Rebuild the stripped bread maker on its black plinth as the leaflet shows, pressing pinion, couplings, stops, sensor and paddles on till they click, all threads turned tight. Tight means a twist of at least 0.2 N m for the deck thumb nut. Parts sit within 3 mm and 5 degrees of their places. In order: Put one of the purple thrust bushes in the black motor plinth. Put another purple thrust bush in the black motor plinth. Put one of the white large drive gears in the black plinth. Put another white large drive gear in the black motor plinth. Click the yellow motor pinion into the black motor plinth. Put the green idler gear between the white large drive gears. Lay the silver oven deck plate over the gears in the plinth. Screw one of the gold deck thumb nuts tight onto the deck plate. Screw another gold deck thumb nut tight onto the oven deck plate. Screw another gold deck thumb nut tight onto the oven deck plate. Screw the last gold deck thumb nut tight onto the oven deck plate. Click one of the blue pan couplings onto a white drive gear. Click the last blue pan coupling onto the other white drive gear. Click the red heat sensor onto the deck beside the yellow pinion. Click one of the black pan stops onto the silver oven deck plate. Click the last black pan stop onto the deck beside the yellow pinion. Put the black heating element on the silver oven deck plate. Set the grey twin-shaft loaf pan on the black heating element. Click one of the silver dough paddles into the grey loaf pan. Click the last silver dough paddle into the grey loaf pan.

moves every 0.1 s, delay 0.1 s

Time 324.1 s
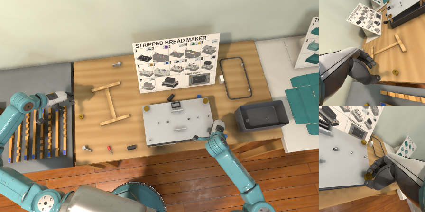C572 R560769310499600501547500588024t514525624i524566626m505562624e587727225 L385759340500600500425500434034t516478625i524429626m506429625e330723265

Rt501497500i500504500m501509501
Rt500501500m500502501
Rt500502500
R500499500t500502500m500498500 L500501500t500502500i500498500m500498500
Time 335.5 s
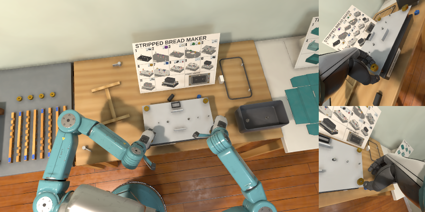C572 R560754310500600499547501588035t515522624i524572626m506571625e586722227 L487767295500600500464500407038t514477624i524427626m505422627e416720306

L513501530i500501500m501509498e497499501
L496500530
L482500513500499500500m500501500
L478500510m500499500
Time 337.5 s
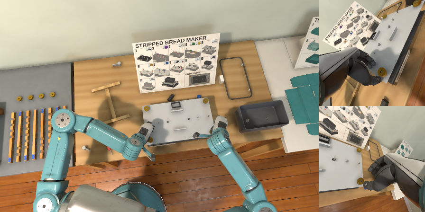C572 R560754310500600499547500588035t515522624i524572626m506571625e586722227 L480768302500600499467500406035t514479624i524429625m506429625e405716308

L521499486
L531500486499500500500t502501500
L530501482
L522500504500500500500i500505499
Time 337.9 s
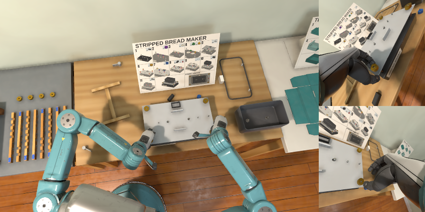C572 R560754310500600499547501588035t515522624i524572626m506571625e586722227 L487768295500600500468500405038t515477624i524427626m506422626e417716306

L512500531i500501500m500509499
L495501530m500504500e484499503
L482501512i500499500m500501500e478497504
L478499509m500499500
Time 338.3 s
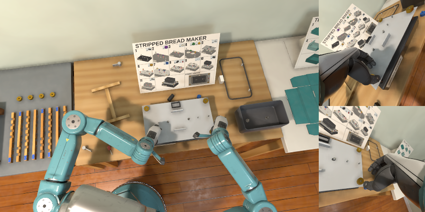C572 R560754310500600499547500588035t515522624i524572626m506571625e586722227 L490768302500600500468499405034t519478624i524429626m506430625e413716307

L477501514500499500500t493499500
L476501496t491493499
L480500471t494489499
L500500471t499496500
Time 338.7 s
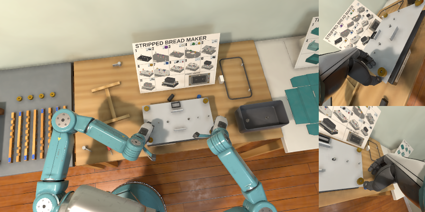C572 R560754310500600499547501588035t515522624i524572626m506571625e586722227 L480768302500600499469500405035t514479624i524429625m506429625e406716308

L520500486t502500500e527497496
L531501487
L530500483500500500500i501506500
L522499505500500500500i500505499
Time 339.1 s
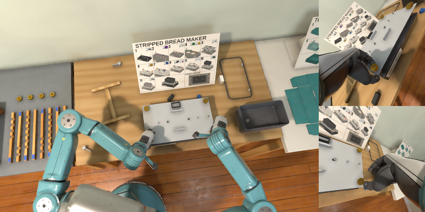C572 R560754310500600499547501588035t515522624i524572626m506571625e586722227 L487768295500600500470500405038t515477624i524427625m506422627e417716306

L511500531i500501500m501509498
L495501529m500504499
L482501511m500501500e479498504
L478500508500499500500m500499500
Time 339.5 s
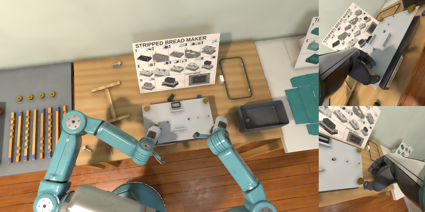C572 R560754310500600499547500588035t515522624i524572626m506571625e586722227 L490768302500600500470499405034t519478624i524429625m507430625e413716307

L477500514t493499500
L476501496t492494499
L480501472t494490499
L500500471t499496500
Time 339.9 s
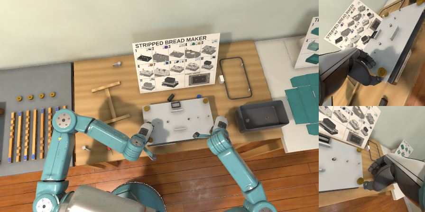C572 R560754310500600499547501588035t515522624i524572626m506571625e586722227 L480768301500600499471499404035t514479624i524429625m507429625e406716308

L521499486500499500500t502500500e526497496
L531500487e535497493
L530500483e534498492
L522500505i500505499
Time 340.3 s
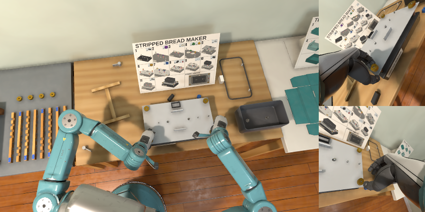C572 R560754310500600499547501588035t515522624i524572626m506571625e586722227 L487768295499600500472500404038t515478624i524427626m506422626e418716306

L511500531500500500500i500501500m500509499
L494501529
L481501511m500501500
L477500508m500499500
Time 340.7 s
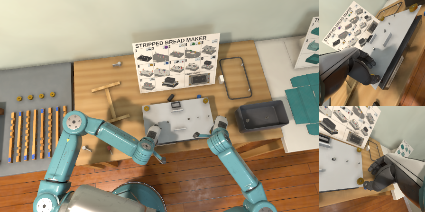C572 R560754310500600499547500588035t515522624i524572626m506571625e586722227 L490768302499600499472499404034t519478624i524429626m507430625e414716307

L477500513t493498500
L477501495500499500500t492493499e483497502
L481500471t495490499e496496500
L501499471t499497500e514497498
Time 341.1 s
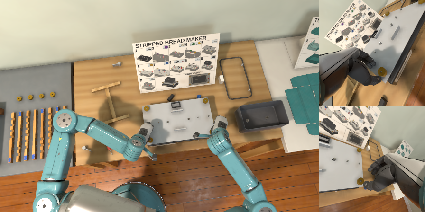C572 R560754310500600499547500588035t515522624i524572626m506571625e586722227 L480768301500600499472499404034t514478624i524429626m507429625e407716308

L521500486t501500500
L532501488500500500500t502501500
L531500484500500500500t502501500i501506499
L522500505i500505499
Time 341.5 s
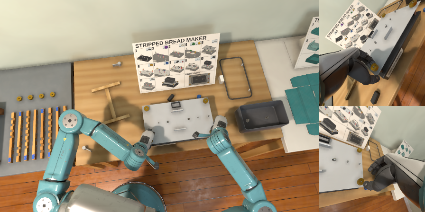C572 R560754310500600499547501588035t515522624i524572626m506571625e586722227 L487768295499600500474500404038t514477624i524427626m506422627e419716305

L512500532i500501500m500509498
L504500532m500504499
L501500514i500499500m500501500
hold
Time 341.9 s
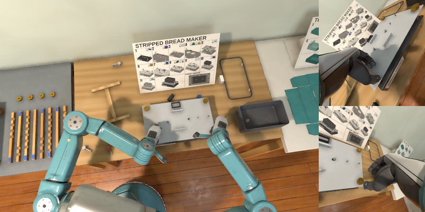C572 R560754310500600499547500588035t515522624i524572626m506571625e586722227 L492768303499600500474499404033t516478624i524429626m506430625e417717306

Lm500499500
hold
L494500499e496495500
L484500496
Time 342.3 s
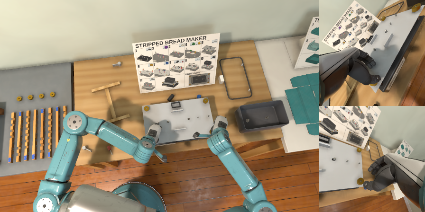C572 R560754309500600499547500588035t515522624i524572626m506571625e586722227 L492768303500600500473500404034t516478624i524429625m507429625e417716306

L477500500500499500500t498500500
L476501512
L477501506t491497499
L477501481t492490499
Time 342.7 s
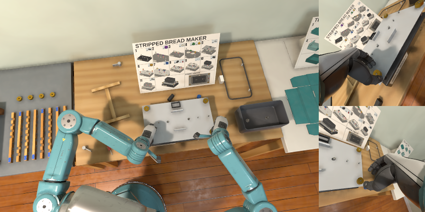C572 R560754309500600500547500588035t515522624i524572626m506571625e586722227 L484768304500600500475500403042t517485625i524429625m507429625e408716307

L491501468t498494499
L512500480t501499500
L527500490499499501500t502501500e531497494
L533501484499500500500t502501500
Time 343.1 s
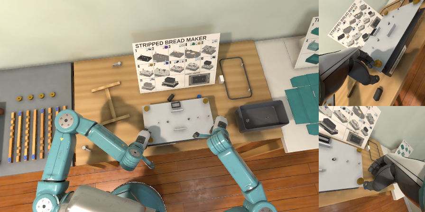C572 R560754310500600499547500588035t515522624i524572626m506571625e586722227 L482768297500600500475500403036t513477624i523424626m507429625e414716306

L526500494i500507499
L518500521m501509499
L501500534500500500500i500501500m500508499
L486501519m500502500
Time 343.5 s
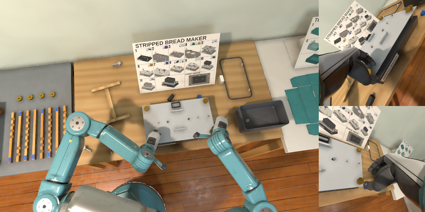C572 R560754309500600500547500588035t515522624i524572626m506571625e586722227 L492768300499600500475500403033t515478624i524430625m506429625e418716306

L479500507i500499500m500499500
L477500512500499500500e474498505
L475501505t490500500e479497503
L472501481t484498500e489497501
